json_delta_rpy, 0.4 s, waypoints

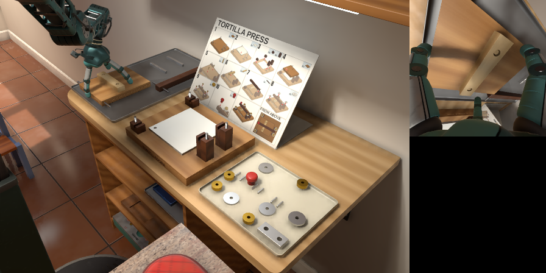R 453 324 55, 27 -2 -96, 96 -8 27, 148, tips 0 -93 148, 78 45 149, -78 45 149. Base. Camera -172 -780 723, 57 55 -61, 69 -72 -1

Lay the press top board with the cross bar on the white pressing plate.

{"arm": {"position": {"x": 6.3, "y": -0.1, "z": -5.5}, "rotation": {"roll": 0.0, "pitch": -0.2, "yaw": -0.1}, "thumb": {"thumb_x": 0.0, "thumb_y": 4.7, "thumb_z": 2.1}, "index": {"index_x": -0.5, "index_y": 0.1, "index_z": 0.1}, "middle": {"middle_x": -0.3, "middle_y": 0.0, "middle_z": -0.1}}, "base": {"forward": 0.1, "left": 0.0, "turn_left": 0.0}}
